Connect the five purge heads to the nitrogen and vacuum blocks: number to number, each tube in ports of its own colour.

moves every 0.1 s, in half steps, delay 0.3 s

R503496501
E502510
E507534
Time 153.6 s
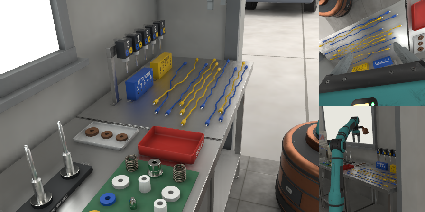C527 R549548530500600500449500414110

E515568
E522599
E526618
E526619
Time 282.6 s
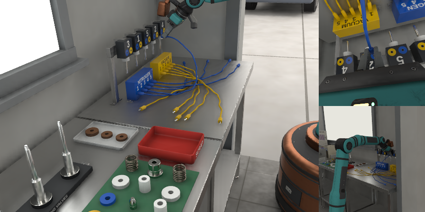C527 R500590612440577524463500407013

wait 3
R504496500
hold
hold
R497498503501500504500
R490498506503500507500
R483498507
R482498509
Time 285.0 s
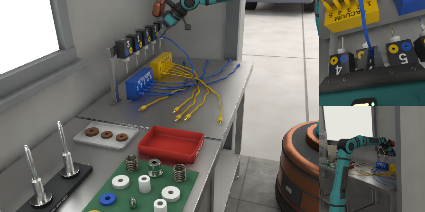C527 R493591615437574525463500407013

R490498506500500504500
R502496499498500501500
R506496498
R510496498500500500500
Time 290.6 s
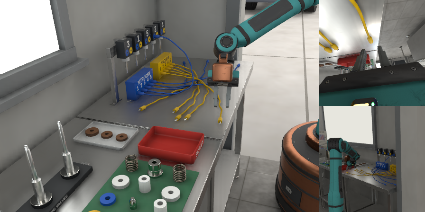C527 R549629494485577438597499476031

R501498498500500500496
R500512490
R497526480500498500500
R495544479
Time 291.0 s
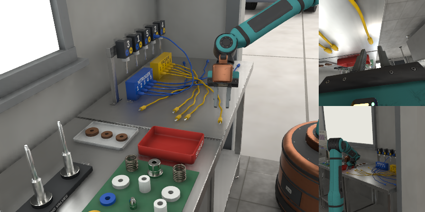C527 R549630494486577437597500477031

R495552481
R500544490
R503528495
R504512499
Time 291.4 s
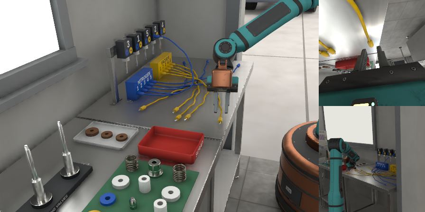C527 R548635491486577437597499478027

hold
hold
R502498500500500500473
hold
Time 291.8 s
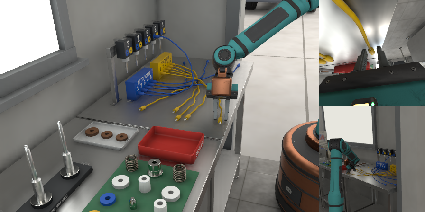C527 R548640490486577437597499478027

hold
hold
hold
hold
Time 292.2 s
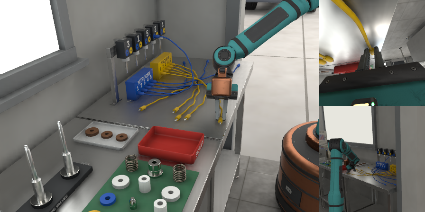C527 R548640490486577437597499478013

R502480502
R503460503500502502500
R504428509500510502500
R506406515500522500500
R506392523500532500500
R506390529500540500500
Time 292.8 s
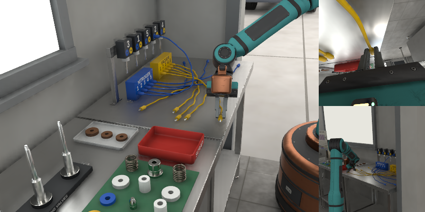C527 R548637490486577438597500477013

R504392537499544503500
R500398541499546503500
R492408548501546502500
R486416556500546500500
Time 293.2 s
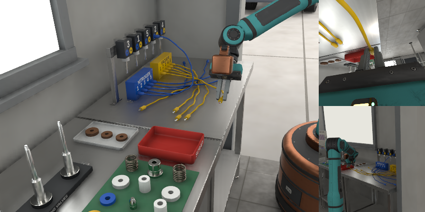C527 R549620494474577441591499459013

R479424565500546500500
R472432572500546500500
R464442580501546501500
R457452587501546501500
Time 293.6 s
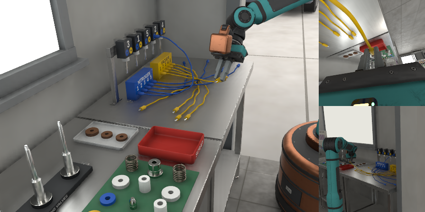C527 R547606501461577449579500439013

R451460595502548501500
R448466601502548501500
R445468605502546501500
R443470606502546501500
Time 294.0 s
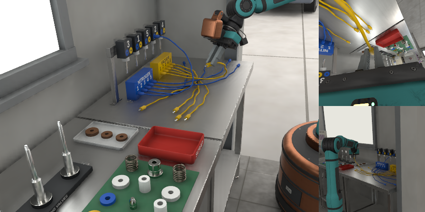C527 R540595516447577463557499418013

R442472608500546500500
R443472607500546500500
R441474606502546501500
R438476603502546500500
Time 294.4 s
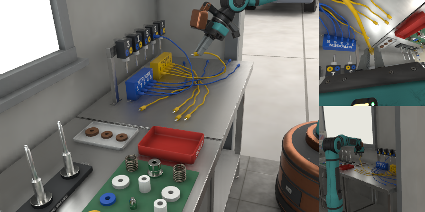C527 R531590534439577479532499405013

R431484601502548500500
R425490596502548500500
R416496589502546502500
R406506581502546502500
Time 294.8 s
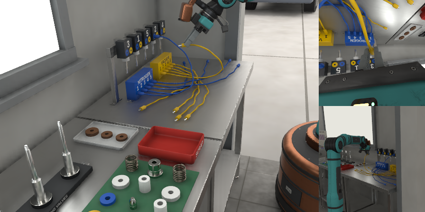C527 R520586551436577496505499400013

R400516571502542500500
R396524563502538500500
R403526550500526500500
R416522539501516502500
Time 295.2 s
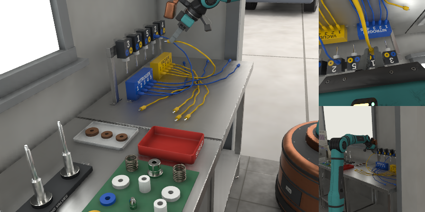C527 R505585566437577514478499402013

R438512529
R459504520
R478498511
hold
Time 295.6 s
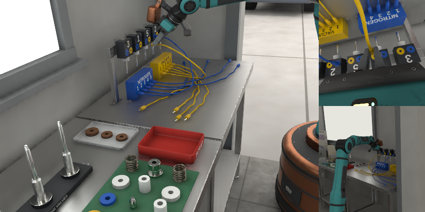C527 R488590575440577523463499407013

hold
hold
hold
R497500503501500504500
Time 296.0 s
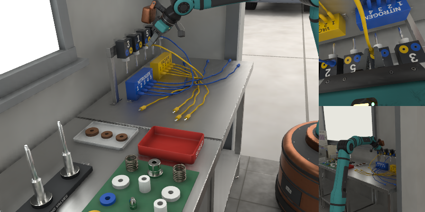C527 R484591577440576524463500407013

R491500506503500507500
R486500508
R484498509
R482498509
R480498510
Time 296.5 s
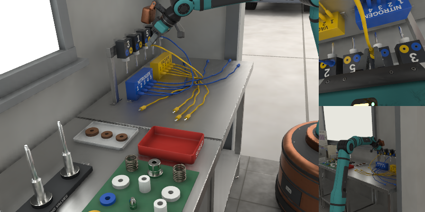C527 R483591577439575524463500407013

R478496511501500504500
R475496512503500507500
R470498516504500509500
R468498517
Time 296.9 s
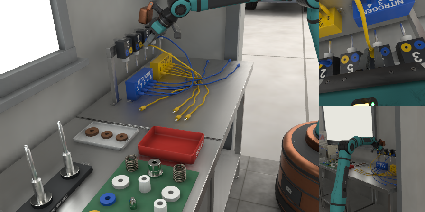C527 R480591578438574525463500407013

R469498515
hold
R490498506501500504500
R500498500500498500500
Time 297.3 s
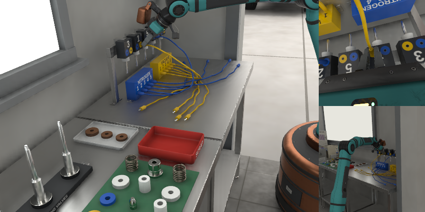C527 R477591579437573525463500407013

R506498498
R508498499
hold
hold
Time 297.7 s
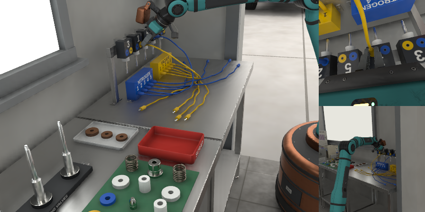C527 R477591579438574525463500407013

hold
R504494500500500500500 B500500500
hold
hold
hold
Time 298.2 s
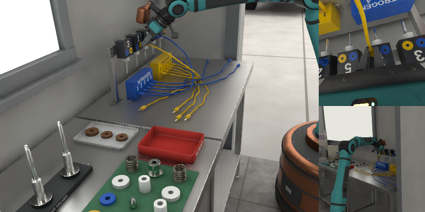C527 R477591579437574525463500407013

R504496500
hold
hold
hold
R504496500500500500511
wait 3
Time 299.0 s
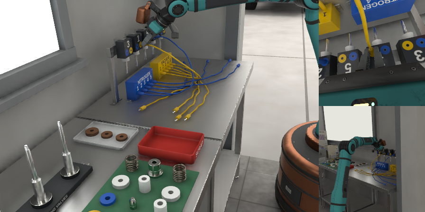C527 R477591579437574525463500407017

R504494500
R516482496
R534466493500502500507
R563452501499508498500
R589446514499518498500
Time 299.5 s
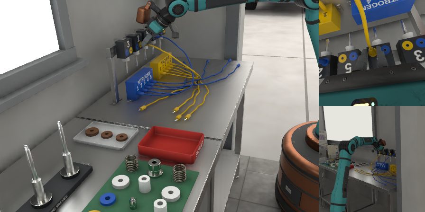C527 R478591579437574525463500407024

R610460537499528498500
R622476553500536500500
R626490565499540498500
R628496568499540498500
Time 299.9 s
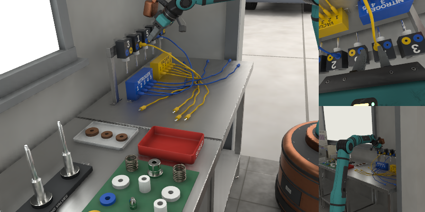C527 R488583580439574528458500409031

R628500569499542498500
R630506568499542498500
R629514567499542498500
R630520567500542497500
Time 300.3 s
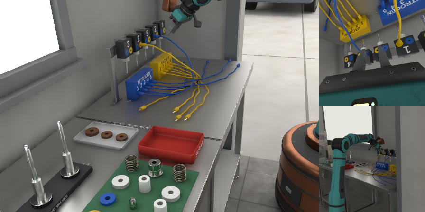C527 R509582590447575541438499421031

R630522567500542497500
R630524566500542497500
R629524564498542499500
R629526566498542499500
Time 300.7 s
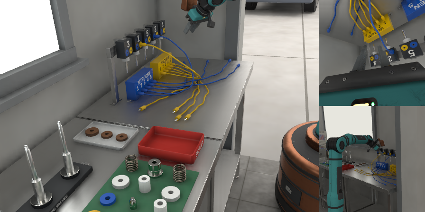C527 R531584602459575552421499439031

R629526565499542497500
R629528564499542497500
R628532563499544497500
R623536561501546498500
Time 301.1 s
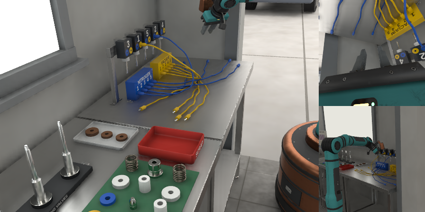C527 R553589613473576559409499460031

R614542555501548498500
R601548548500548498500
R588554539498548500500
R574560532498548500500
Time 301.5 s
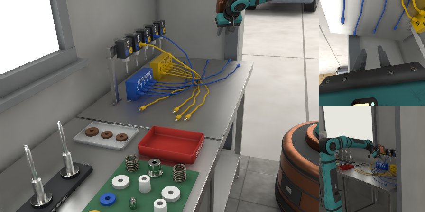C527 R574595623489576564401499484031

R560566525498550500500
R548570518500550498500
R536574510500548498500
R526578504500544498500
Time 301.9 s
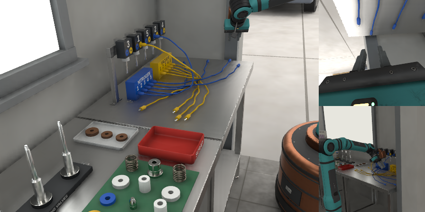C527 R588604630507577564401499512031

R515582501500538500500
R508582499500528500500
R504566498500516500500
R504546498
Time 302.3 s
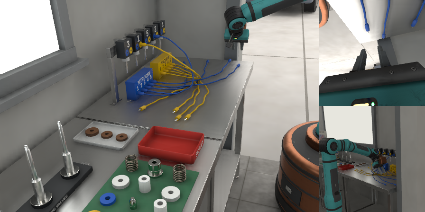C527 R594618632525577559408500539031

R504524500
hold
R502500499500500500500
hold
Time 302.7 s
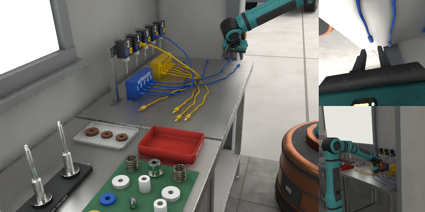C527 R595629632531577557412500548031

hold
hold
R502500504500500500496
R506510511500498500500
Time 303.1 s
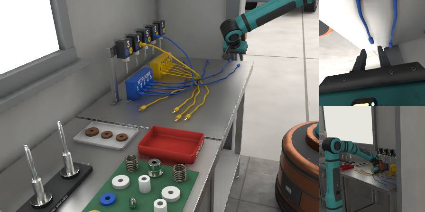C527 R595630632531577557412500548031

R512526518500496500500
R514542522500494500500
R515552519
R509546513
R505532506500498500500
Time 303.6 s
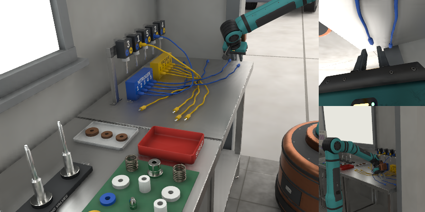C527 R595632633530576557412500547027

hold
R502504499
hold
R502498499500500500473
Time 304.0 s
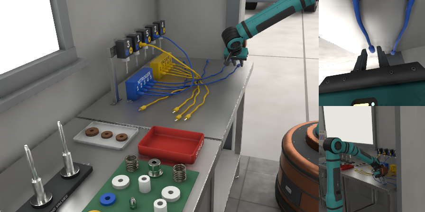C527 R597640636529576557411500546027

hold
hold
hold
hold
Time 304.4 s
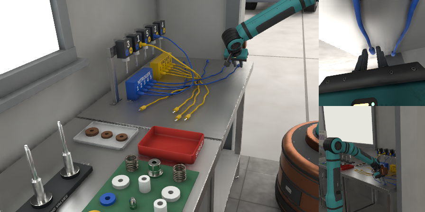C527 R597640636529576558411500545014

hold
R502480499
R500460500500498500500
R498426496500488500500
R495402494500476500500
R492388488501466502500
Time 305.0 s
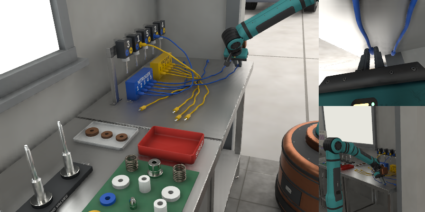C527 R597640636529576558411500545013

R487386486501458502500
R482392485501456502500
R473398487500454500500
R462406488500454500500
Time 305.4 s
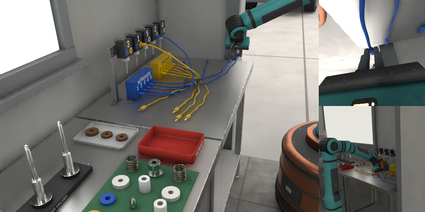C527 R596623634521576561405500532013

R453416487500452500500
R441426489500452502500
R432434489500452502500
R418446491500452502500
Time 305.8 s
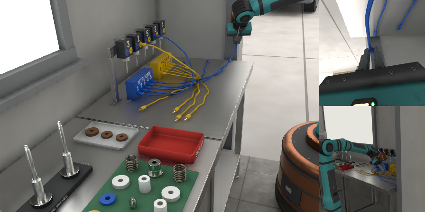C527 R590606632504577564400500505013

R408454490500452500500
R400462492500454500500
R396464492499454502500
R393468492499454502500
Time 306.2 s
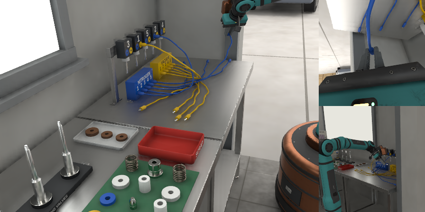C527 R578596630485577562403500477013

R393468491501452503500
R394470493501452503500
R394472494499452502500
R395478496499452502500
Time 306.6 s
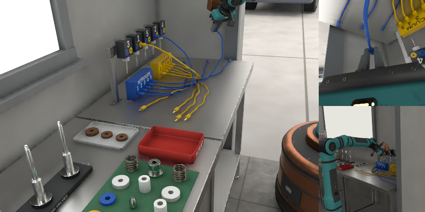C527 R562590629471577557411501454013

R395484499499452502500
R398492503500454503500
R399500508500454503500
R400512515498454501500
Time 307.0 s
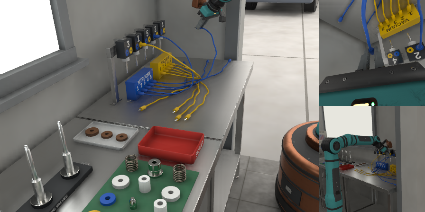C527 R541586628455577545430501429013

R401522522498456501500
R408526529498468501500
R419526530501480502500
R437516526
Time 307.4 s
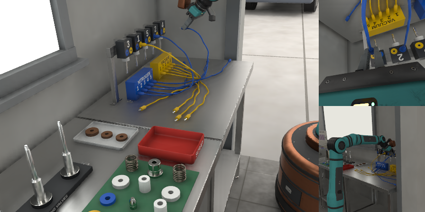C527 R523586629444577531452500412013

R457508518
R478498509
hold
R501496502
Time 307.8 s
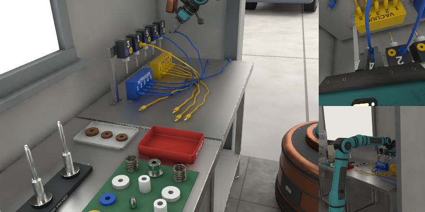C527 R509591634440577524463500407013

hold
hold
hold
R494498502500500504500
R489500504501500508500
